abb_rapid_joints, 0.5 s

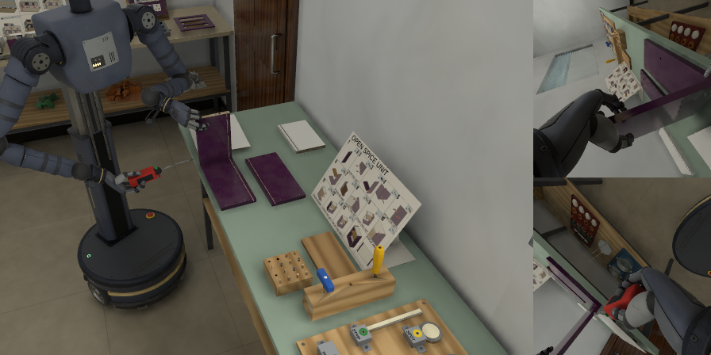R joints -5 44 -63 99 -109 -9 -64, 310 -60 882, 47 87 15, 25 3 -97, 27, tips 15 26 124, 23 62 124, 1 74 126, -13 72 121, -28 66 109. L joints 7 27 -57 128 -49 -95 -2, 422 190 1068, 42 80 -42, -89 46 0, 40, tips 15 -19 124, 24 -75 126, 6 -74 125, -10 -40 66, -21 -39 60. Torso joints 884. Base. Camera 1642 -880 2086, -50 60 -63, 76 65 1
T_ROB_R: MoveAbsJ [-5.1,44.3,-63.5,98.9,-109.3,-9.4,-63.8], vmax, fine, tool0;
T_ROB_R: g_MoveTo 27.3;
T_ROB_R: Set_thumb [14.9,25.7,123.6];
T_ROB_R: Set_index [23.1,61.9,123.8];
T_ROB_R: Set_middle [1.0,74.0,125.6];
T_ROB_R: Set_ring [-12.7,71.7,120.8];
T_ROB_R: Set_little [-27.9,65.7,109.4];
T_ROB_L: MoveAbsJ [7.4,26.5,-56.9,128.2,-49.2,-94.7,-1.9], vmax, fine, tool0;
T_ROB_L: g_MoveTo 40.4;
T_ROB_L: Set_thumb [15.0,-19.0,124.5];
T_ROB_L: Set_index [23.7,-74.6,125.6];
T_ROB_L: Set_middle [6.1,-74.1,125.3];
T_ROB_L: Set_ring [-9.9,-40.2,66.5];
T_ROB_L: Set_little [-20.8,-38.9,59.7];
Set_torso [883.7];
Set_base [0.0,0.0,0.0];

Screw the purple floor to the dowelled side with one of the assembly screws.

T_ROB_R: MoveAbsJ [-5.0,44.3,-63.7,98.9,-109.4,-9.5,-63.5], vmax, fine, tool0;
T_ROB_R: g_MoveTo 12.4;
T_ROB_R: Set_thumb [19.0,69.4,101.7];
T_ROB_R: Set_index [19.9,45.0,116.7];
T_ROB_R: Set_middle [4.8,48.9,115.3];
T_ROB_R: Set_ring [-11.3,62.3,118.5];
T_ROB_R: Set_little [-27.6,65.6,109.5];
T_ROB_L: MoveAbsJ [7.4,27.1,-56.7,128.3,-48.7,-94.1,-1.7], vmax, fine, tool0;
T_ROB_L: g_MoveTo 32.4;
T_ROB_L: Set_thumb [15.0,-23.5,124.5];
T_ROB_L: Set_index [23.7,-69.1,125.6];
T_ROB_L: Set_middle [6.1,-69.6,125.3];
T_ROB_L: Set_ring [-9.9,-40.2,66.6];
T_ROB_L: Set_little [-20.4,-38.9,59.7];
Set_base [-0.1,0.0,0.0];
